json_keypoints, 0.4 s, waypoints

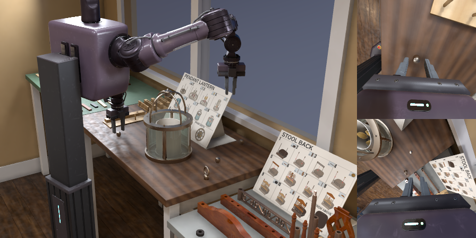R 499 -332 368, 0 0 -100, 68 -73 0, 18. L 403 296 39, 0 0 -100, 99 -11 0, 42. Base. Camera -988 -1392 990, 68 62 -38, 67 -74 0
{"right": {"points": [499.2, -332.0, 487.7, 486.6, -318.3, 367.7, 512.3, -346.2, 367.8]}, "left": {"points": [403.0, 295.2, 158.6, 433.5, 292.1, 38.5, 371.6, 299.0, 38.8]}, "base": [0.0, 0.0, 0.000]}

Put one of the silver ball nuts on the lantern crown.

{"right": {"points": [499.1, -333.0, 487.2, 487.1, -319.2, 367.1, 513.1, -346.8, 367.3]}, "left": {"points": [403.0, 295.2, 137.5, 433.8, 292.0, 17.5, 371.9, 299.0, 17.6]}, "base": [0.0, -0.2, 0.001]}
